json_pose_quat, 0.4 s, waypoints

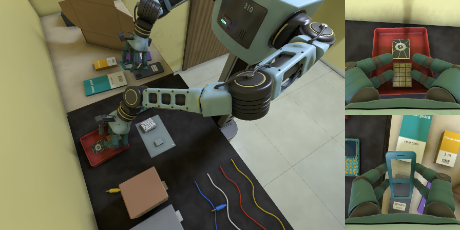R 495 -141 77, 47 6 -88, 13 -99 0, 46, tips 19 -33 130, 19 29 131, -19 28 131, -19 -33 131. L 703 110 18, 68 4 -73, 6 -100 0, 31, tips 19 24 109, 19 -23 109, -19 -24 109, -19 24 109. Base. Camera 622 404 597, -27 -42 -87, -88 48 4
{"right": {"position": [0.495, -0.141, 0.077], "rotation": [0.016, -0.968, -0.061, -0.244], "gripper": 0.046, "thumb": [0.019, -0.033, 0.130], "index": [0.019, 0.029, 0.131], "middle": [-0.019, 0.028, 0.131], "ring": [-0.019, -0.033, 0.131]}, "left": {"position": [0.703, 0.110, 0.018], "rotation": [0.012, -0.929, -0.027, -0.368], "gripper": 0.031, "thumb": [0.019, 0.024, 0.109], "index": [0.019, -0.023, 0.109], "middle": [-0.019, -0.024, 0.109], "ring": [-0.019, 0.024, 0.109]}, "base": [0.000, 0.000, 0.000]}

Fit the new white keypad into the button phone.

{"right": {"position": [0.496, -0.141, 0.077], "gripper": 0.031, "thumb": [0.019, -0.003, 0.121], "index": [0.019, -0.017, 0.105], "middle": [-0.019, -0.016, 0.105], "ring": [-0.019, 0.013, 0.111]}, "left": {"position": [0.702, 0.111, 0.035], "gripper": 0.034, "thumb": [0.019, 0.025, 0.110], "index": [0.019, -0.025, 0.110], "middle": [-0.019, -0.025, 0.109], "ring": [-0.019, 0.025, 0.109]}}
